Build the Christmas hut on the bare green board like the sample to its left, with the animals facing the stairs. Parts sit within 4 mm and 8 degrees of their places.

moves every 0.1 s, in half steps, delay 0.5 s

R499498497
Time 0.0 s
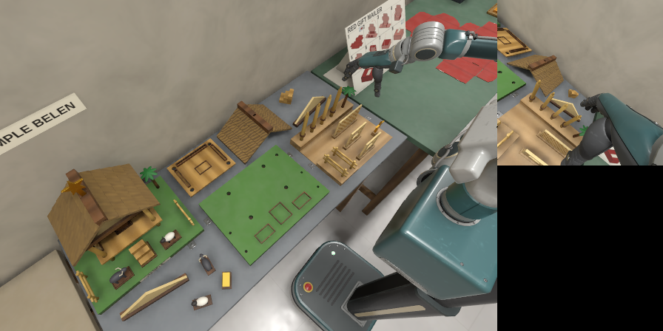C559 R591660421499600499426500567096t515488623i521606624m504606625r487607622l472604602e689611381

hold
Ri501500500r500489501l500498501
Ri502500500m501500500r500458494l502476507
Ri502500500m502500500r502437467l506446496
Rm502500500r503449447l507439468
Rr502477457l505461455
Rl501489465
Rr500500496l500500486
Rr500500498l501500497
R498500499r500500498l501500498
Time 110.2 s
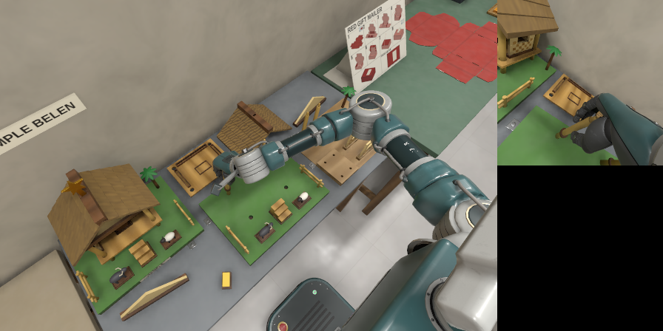C559 R479692353497600499433499574017t515530625i524562626m506562625r490542558l479540554e575632365

R534472526r500500502l500500502
R560490544
R577496557r500500502l501500501e591498509
R588500567l501500501e603494505
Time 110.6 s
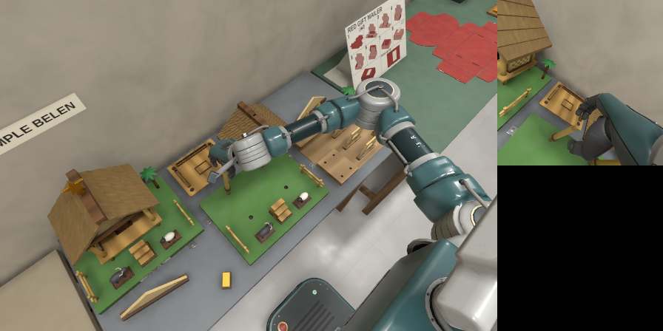C559 R480674352497600500433498574048t515515625i524578626m506578625r490541562l478539557e576623367

R590500568r500499501
R589500569501500498500
R588500567
R587500568499500497500
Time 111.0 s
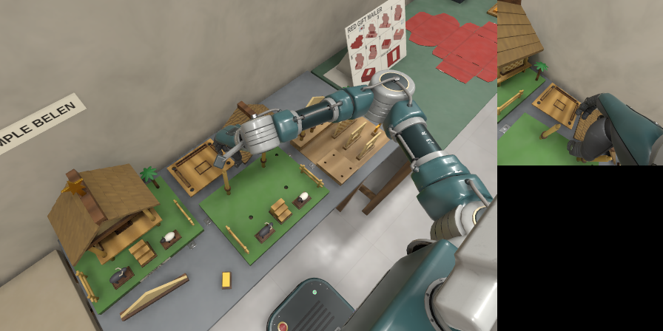C559 R486666358497600500433498574049t515515625i524579626m506579625r490541564l478539559e584620368

R589500569e589492478
R589500569
R590500568
R590500568501500498500
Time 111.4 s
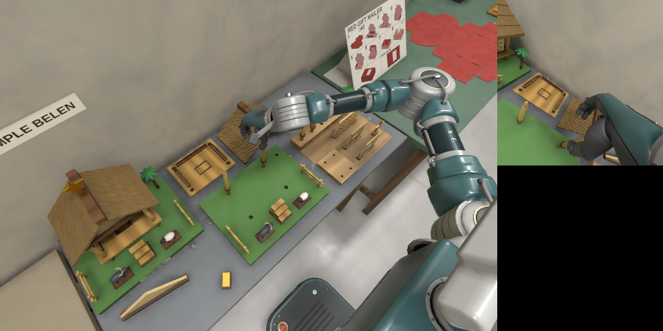C559 R505667373497600500433498574049t515515625i524579626m506579625r490540566l479539560e606619369

R590500568
R589500569
R587500568
R585500564501500498500
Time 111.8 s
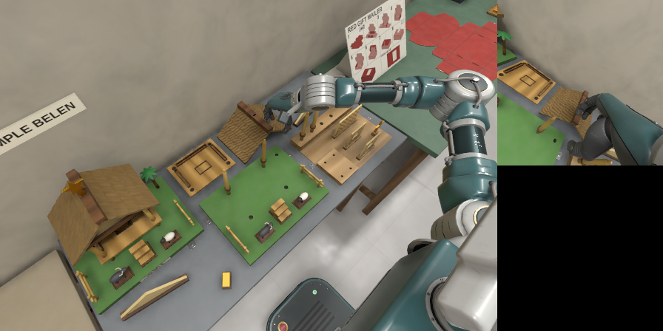C559 R523667389498600499433499574049t515515625i524579626m506579625r490540566l479539560e624618364

R579500559
R561510545
R542522531e511498493
R521528515e507496497
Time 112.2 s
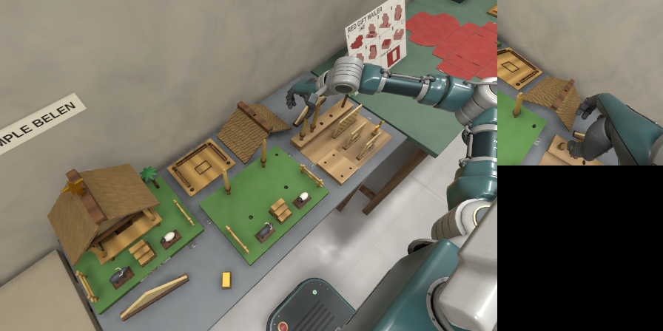C559 R542667404499600500433499574049t515515625i524579626m506579625r490540566l479539560e638619358

R508524503
R500516496
hold
hold
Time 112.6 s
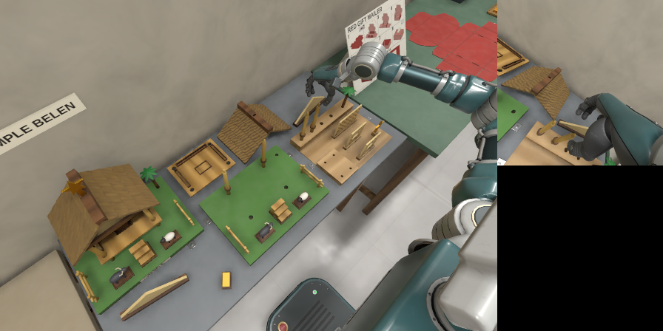C559 R557668417499600500433500574049t515515625i524579626m506579625r490540566l479539560e644619354

R499498497
R499500497t500503500i500496500m500497500
R499508497t500509500i500490500m500492500
R499520497t500512500i500487500m500488500
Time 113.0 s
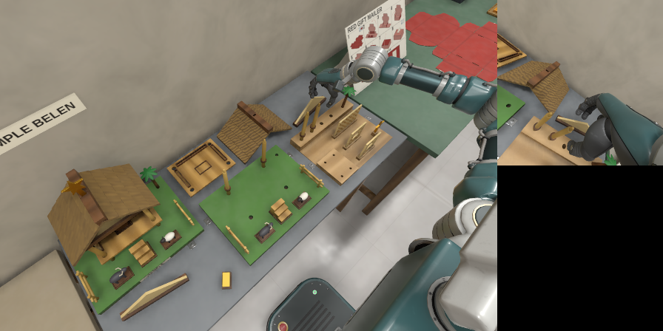C559 R560673420499600500433500574049t515515625i524579626m506579625r490540566l479539560e645618354

R499538497t500512500i500486500m500488500
R499552497t500511500i500487500m500488500
R499558497t500511500i500492499m500495500
R499556497t500504500m500495500
R499548497t500502500m500499500
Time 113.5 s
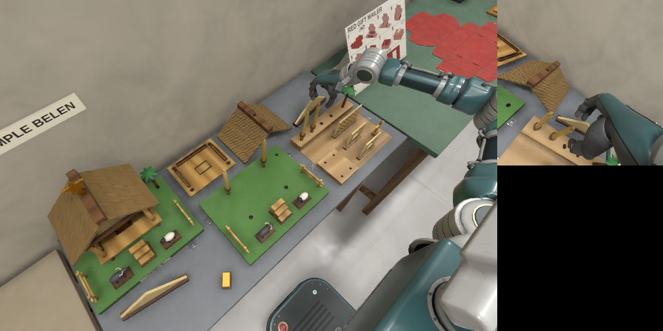C559 R560675420499600500433500574038t515520625i524572626m506573625r490540566l479539560e645619354

R499538497t500504498i499497499m500497499l500500499
R499524497t500503500i500500501m500498500l500499500
R500514496501500498500t500505499i499499500m500497499
R500506496t501510497i499496498m500495498r500501498l500500498
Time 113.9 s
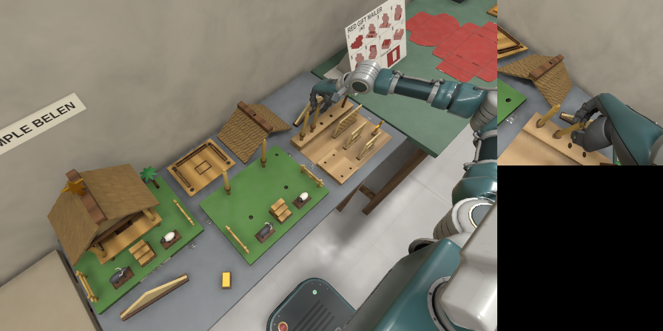C559 R560686420499600500433500574011t515534625i524558626m506561625r490540566l479539560e644620354

Rt501511496i499494497r500500497l501500497
Rt500508497i499496498m500497498
R499500497t500507498r499500497l501501497
Rt500509497i499496499m500496498r499500497l501500497
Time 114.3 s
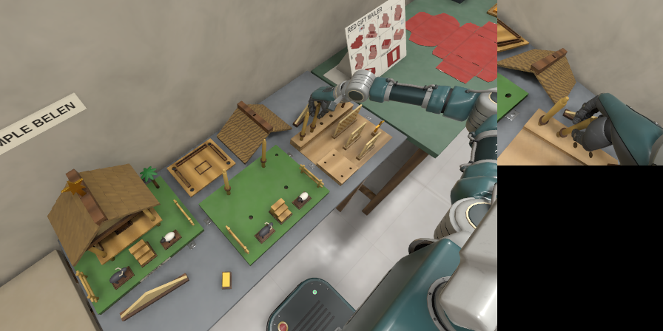C559 R560693420499600500433500574008t515535624i524557626m506559625r491540566l479539559e643622355

Rt501511496i499494498m500494498l500500498
Rt501512496r500501497l500500498
Rr500501497l500500498
Rl500501498
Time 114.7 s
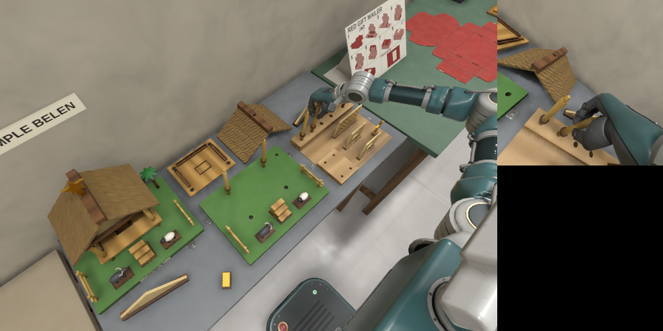C559 R560693420500600500433500574006t515537624i524557625m506559625r491540563l479539557e642622355

Rr500501498
Rl501499501
Rl501499501
hold
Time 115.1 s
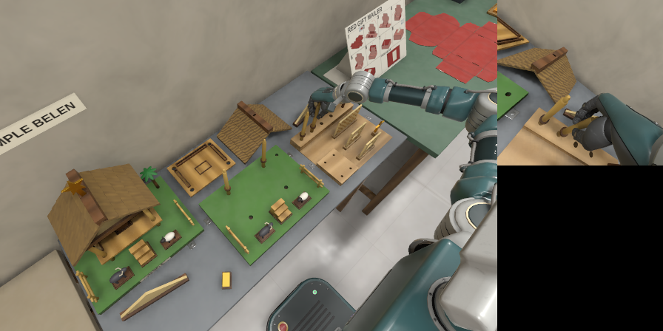C559 R560693420500600500433500574005t515537624i524556625m506558625r490540559l479539554e642622355

Rl501499501
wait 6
R499484497
R499468497
R499452497
R499446494
R499440490
R497436479
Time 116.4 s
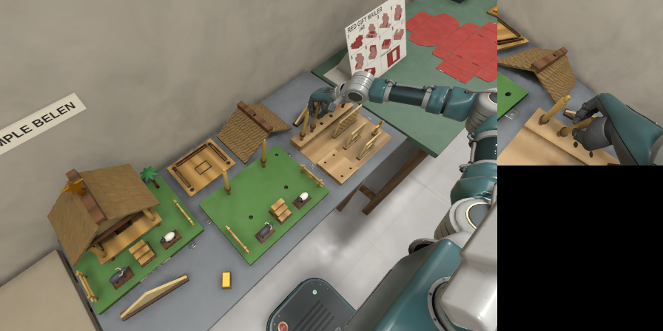C559 R560693420500600500433500574005t515537624i524556625m506558625r490541557l479538554e642622355

R495442452
R490454425
R485472403
R479484393
